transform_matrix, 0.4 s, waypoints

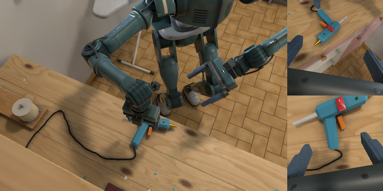R 450 -423 119, -1 2 -100, 65 76 1, 88. L 420 -207 172, -3 -85 -53, -100 3 0, 110. Camera 760 -492 879, -47 12 -87, 33 94 -4
right matrix: -0.763 0.647 -0.006 0.450 0.647 0.763 0.017 -0.423 0.016 0.009 -1.000 0.119; gripper: 0.088
left matrix: -0.014 -0.999 -0.030 0.420 -0.526 0.033 -0.850 -0.207 0.851 0.003 -0.526 0.172; gripper: 0.110

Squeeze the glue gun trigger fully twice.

right matrix: -0.763 0.646 -0.010 0.449 0.646 0.763 0.020 -0.423 0.021 0.009 -1.000 0.142; gripper: 0.093
left matrix: -0.014 -0.999 -0.029 0.420 -0.526 0.032 -0.850 -0.207 0.850 0.004 -0.526 0.171
